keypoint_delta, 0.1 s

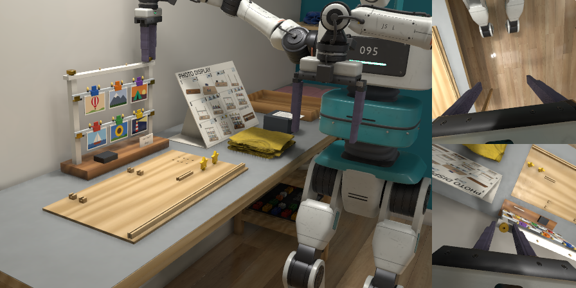R -228 244 1682, -1 100 1, -28 1 -96, 48. L 259 311 1054, 0 100 0, 85 0 -53, 128. Base. Camera 574, 1 31 95, 100 -3 0

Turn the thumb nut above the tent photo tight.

R499498501490501461512500538 L500500500
